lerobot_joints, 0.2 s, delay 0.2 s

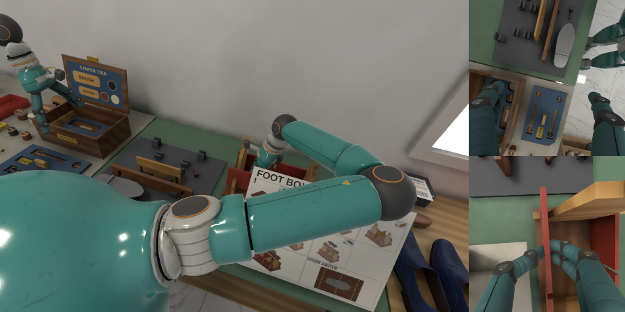R joints 86 103 -74 116 107 -65 43, 426 -359 131, 11 20 -97, 97 -21 7, 1, tips 0 -10 144, 12 9 146, -12 8 146. L joints 86 85 -40 112 -66 97 -127, 423 248 271, 1 -26 -97, -100 1 -1, 126, tips 0 75 145, 12 -74 147, -12 -74 147. Torso joints 441. Base. Camera -151 -279 711, 75 0 -66, 9 -99 11
{"right_j1.pos": 86.3, "right_j2.pos": 103.3, "right_j3.pos": -74.4, "right_j4.pos": 116.3, "right_j5.pos": 106.9, "right_j6.pos": -64.7, "right_j7.pos": 42.8, "right_grip.pos": 1, "right_thumb_x.pos": 0.0, "right_thumb_y.pos": -9.9, "right_thumb_z.pos": 144.5, "right_index_x.pos": 11.5, "right_index_y.pos": 8.7, "right_index_z.pos": 145.7, "right_middle_x.pos": -11.5, "right_middle_y.pos": 8.5, "right_middle_z.pos": 146.3, "left_j1.pos": 86.0, "left_j2.pos": 84.5, "left_j3.pos": -39.6, "left_j4.pos": 111.6, "left_j5.pos": -65.6, "left_j6.pos": 96.6, "left_j7.pos": -126.7, "left_grip.pos": 100, "left_thumb_x.pos": 0.0, "left_thumb_y.pos": 75.1, "left_thumb_z.pos": 145.4, "left_index_x.pos": 11.5, "left_index_y.pos": -74.0, "left_index_z.pos": 146.6, "left_middle_x.pos": -11.5, "left_middle_y.pos": -74.0, "left_middle_z.pos": 146.6, "t1.pos": 440.8, "forward.pos": 0.0, "left.pos": 0.0, "turn_left.pos": 0.0}

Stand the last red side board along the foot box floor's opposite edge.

{"right_j1.pos": 86.0, "right_j2.pos": 104.1, "right_j3.pos": -74.4, "right_j4.pos": 117.6, "right_j5.pos": 106.4, "right_j6.pos": -64.1, "right_j7.pos": 43.4, "right_grip.pos": 0, "right_thumb_x.pos": 0.0, "right_thumb_y.pos": 17.2, "right_thumb_z.pos": 127.6, "right_index_x.pos": 11.5, "right_index_y.pos": -14.2, "right_index_z.pos": 132.9, "right_middle_x.pos": -11.5, "right_middle_y.pos": -15.1, "right_middle_z.pos": 133.6, "left_j1.pos": 86.0, "left_j2.pos": 84.6, "left_j3.pos": -39.6, "left_j4.pos": 111.7, "left_j5.pos": -65.6, "left_j6.pos": 96.6, "left_j7.pos": -126.7, "left_grip.pos": 100, "left_thumb_x.pos": 0.0, "left_thumb_y.pos": 75.1, "left_thumb_z.pos": 145.4, "left_index_x.pos": 11.5, "left_index_y.pos": -74.0, "left_index_z.pos": 146.6, "left_middle_x.pos": -11.5, "left_middle_y.pos": -74.0, "left_middle_z.pos": 146.6, "t1.pos": 440.8, "forward.pos": -0.1, "left.pos": 0.0, "turn_left.pos": 0.0}
